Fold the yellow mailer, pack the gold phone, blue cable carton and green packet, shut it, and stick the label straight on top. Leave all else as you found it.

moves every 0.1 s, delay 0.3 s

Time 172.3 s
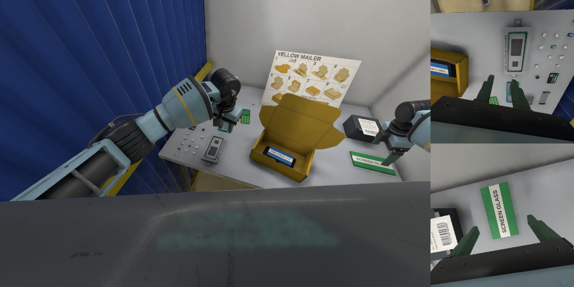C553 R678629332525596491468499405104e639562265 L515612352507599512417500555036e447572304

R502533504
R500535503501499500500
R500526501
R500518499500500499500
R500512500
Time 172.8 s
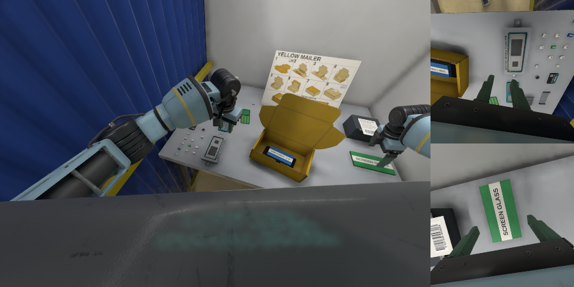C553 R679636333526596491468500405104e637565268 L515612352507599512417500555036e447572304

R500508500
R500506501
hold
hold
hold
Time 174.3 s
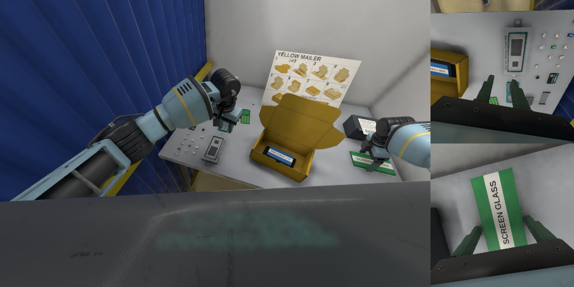C553 R679646333527596492469500405092e634570270 L515612352507599512417500555036e447572304

R500500500500500500497
hold
R500500500500500500497
hold
R500500500500500500497
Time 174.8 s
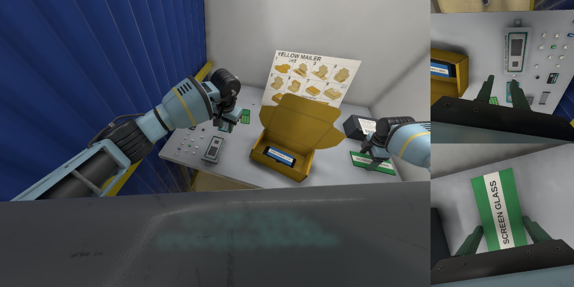C553 R679646333527596491469500405086e634570270 L515612352507599512417500555036e447572304

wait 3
R500489500500500500497
R500478500
R500469500
R497467498
R484474492502501502500
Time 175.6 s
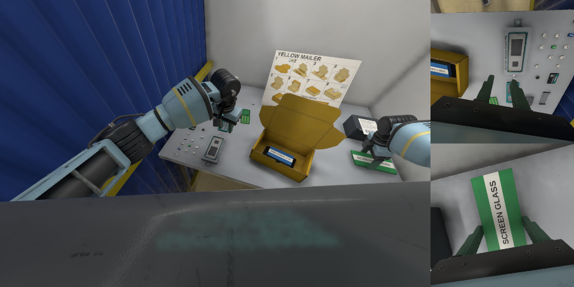C553 R679643333527596492469500405083e635569270 L515612352507599512417500555036e447572304

R469484484504501503500
R460487477504502503500
R455486475504503504500
R452485474503503504500
R452486474503503504500
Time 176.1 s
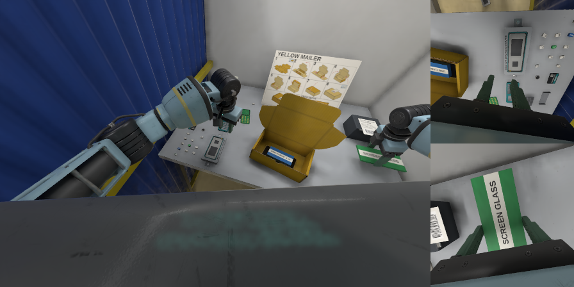C553 R670629328525597495468504405083e642561259 L515612352507599512417500555036e447572304

R452486476502503503500
R451487477501503503500
R449488481501504503500
R448489486500504502500
R446490493499504501500
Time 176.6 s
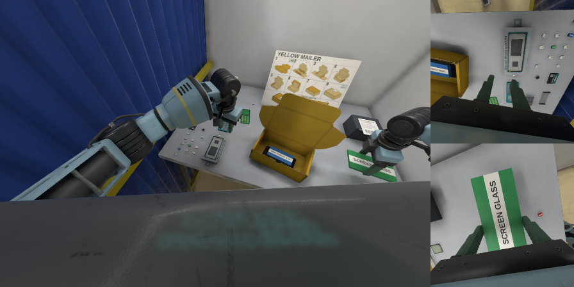C553 R644621315520598500463508408083e648548243 L515612352507599512417500555036e447572304

R445493499499505501500
R446497508498505500500e491527535
R448499515497504499500
R450501522497504498500
R453504526497504498500
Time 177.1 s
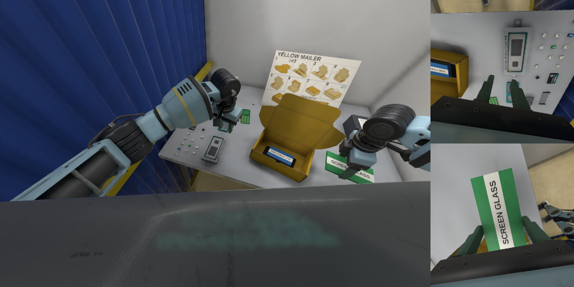C553 R615616311518598499455507411083e647550246 L515612352507599512417500555036e447572304

R456506530496504498500
R459508533496504498500e464515549
R461509536497503498500e463500548
R465508537497503498500e463492544
R471508532498502498500e467492536
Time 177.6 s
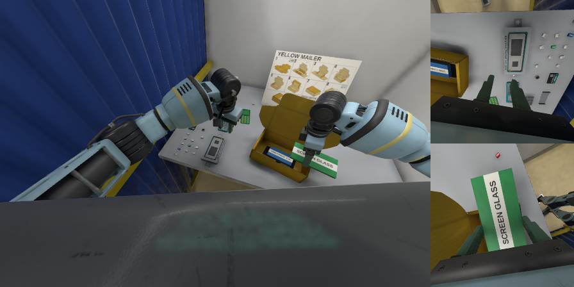C553 R589618324521597491448503415083e634568272 L515612352507599512417500555036e447572304

R478506525499502499500e474491526
R489503513e486494514
R497500504500500500500e496497504
hold
R500500500
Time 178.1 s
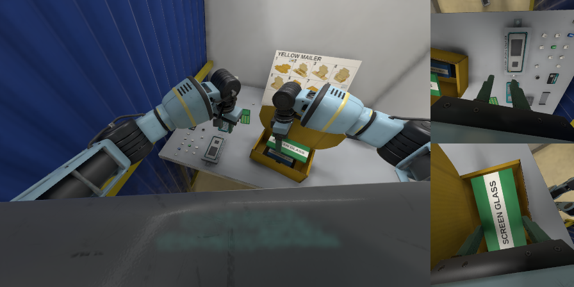C553 R573622341523596485444500417083e615566294 L515612352507599512417500555036e447572304

R500502501
R499515500
R499529499
R499533499
R500529501
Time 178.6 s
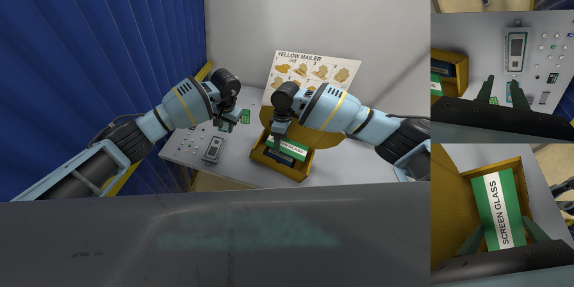C553 R573623342523596485444501417083e614565295 L515612352507599512417500555036e447572304

R500521500
R500513499500500500513
R500506500
hold
hold
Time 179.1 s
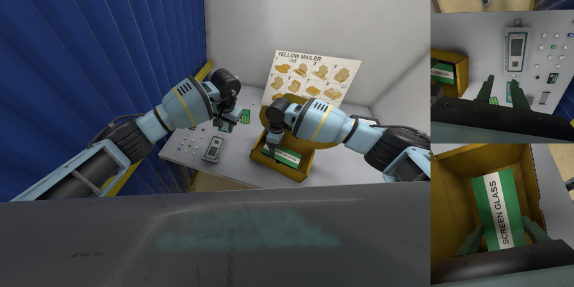C553 R573638341523596485444500417083e612571295 L515612352507599512417500555036e447572304

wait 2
R500488500 L502495498502492500500
R500475500 L505490495504484501500
R500466500 L507486492506479501500
R502464498501500500486 L507485492508475500500
R513468487502500501500e521483489 L507483492509474499500e504491502
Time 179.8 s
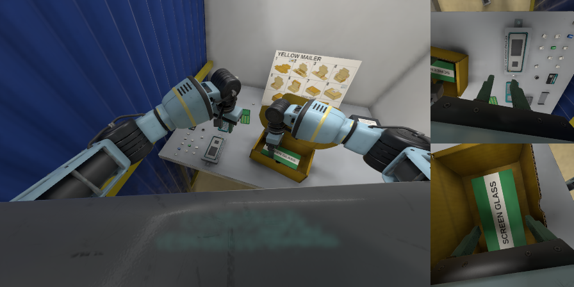C553 R573637341523596485444500417096e612571294 L515611352507599513414499551036e447572304

R525475476503500501473e534483476 L507483492509474499500e503482505
R534476470504500502500 L507482492509474498500e503478506
R537476468505500502482 L508483491510474497500e504476506
R540474470505499502500 L508483492511475496500e505473505
R541473472505499502483 L507484492510476495500e507475503
